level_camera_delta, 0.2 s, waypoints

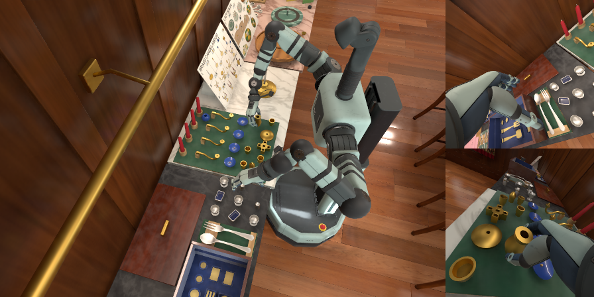R 155 1281 1030, 34 91 -25, -59 0 -81, 30, tips 13 17 104, 21 60 105, 5 60 105, -8 35 48. L 70 989 511, 0 100 0, 100 0 -5, 81, tips 13 10 103, 18 -89 104, 3 -89 105, -11 -90 102. Base. Camera 1344, -2 83 56, 100 2 0

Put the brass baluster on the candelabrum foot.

R518450517499490500485t502520495i498489498m500490496r500501499 L501500499500500500500
